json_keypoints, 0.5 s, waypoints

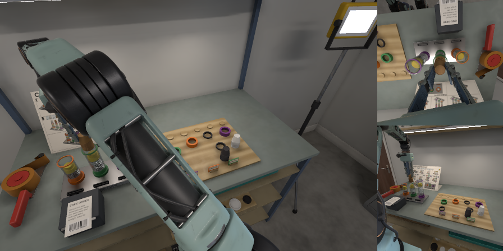R 577 287 247, -1 0 -100, -16 99 0, 32. Base. Camera -1 104 691, 71 -27 -65, -36 -93 0
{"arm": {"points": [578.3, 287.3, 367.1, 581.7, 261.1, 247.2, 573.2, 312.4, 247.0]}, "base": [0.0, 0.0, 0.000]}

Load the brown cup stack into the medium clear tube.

{"arm": {"points": [577.7, 287.4, 330.5, 580.6, 264.2, 210.6, 573.1, 309.4, 210.4]}, "base": [-0.1, 0.0, 0.000]}
